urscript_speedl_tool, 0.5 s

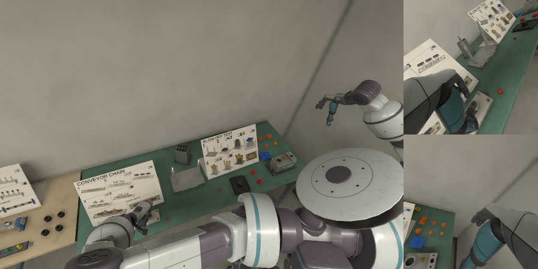R 697 672 793, 0 100 0, 6 0 100, 119, tips 21 -14 152, 30 130 154, 6 130 155. L -295 1082 371, 1 100 1, -17 1 -99, 13, tips 24 -35 133, 26 -82 135, 9 -54 92. Base. Camera 2012, 1 73 68, 100 -1 0

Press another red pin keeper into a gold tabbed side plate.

speedl(in_tool([0.000, 0.000, 0.000, 0.00, 0.00, 0.00]), a=5) # right
rq_move(0) # right
set_thumb([0.000, 0.000, 0.000]) # right
set_index([0.000, 0.000, 0.000]) # right
set_middle([0.000, 0.000, 0.000]) # right
speedl(in_tool([0.136, -0.047, 0.070, -0.03, -0.03, -0.02]), a=5) # left
rq_move(228) # left
set_thumb([0.000, 0.000, 0.000]) # left
set_index([0.000, 0.000, 0.000]) # left
set_middle([0.000, 0.000, 0.000]) # left
set_base([0.000, 0.000, 0.000])
